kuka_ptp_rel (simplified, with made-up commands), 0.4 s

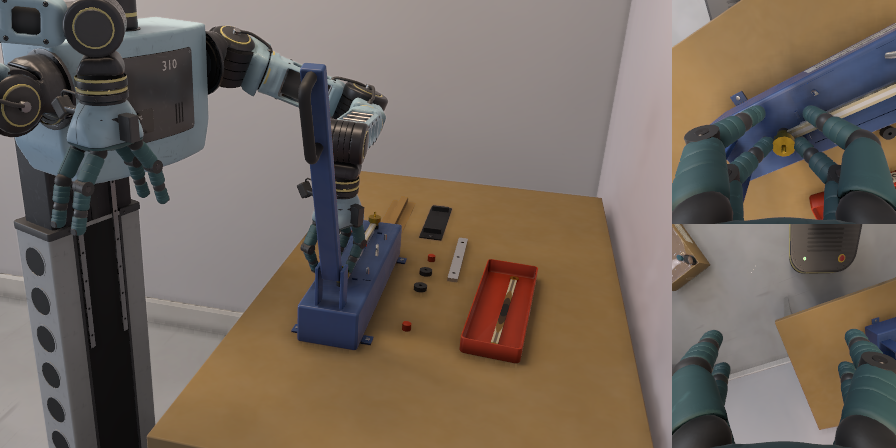R joints -3 119 24 132 -55 84 137, 329 -262 304, 0 0 -100, 0 100 0, 112, tips 19 -66 131, 19 66 131, -19 66 131, -19 -66 131. L joints 63 39 -73 110 -107 98 149, 409 120 101, -7 1 -100, 14 99 0, 34, tips 19 25 131, 19 -25 131, -19 -18 133, -19 18 133. Torso joints 708. Base. Camera 1034 -813 640, -51 77 -38, 82 57 3

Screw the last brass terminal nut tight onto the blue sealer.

R: PTP_REL {A1 0.06, A2 -0.09, A3 -0.07, A4 0.01, A5 -0.05, A6 0.04, A7 -0.02}
L: PTP_REL {A1 3.81, A2 0.90, A3 -4.14, A4 -0.35, A5 -0.54, A6 -1.47, A7 -49.21}
L: GRIP(34.3)
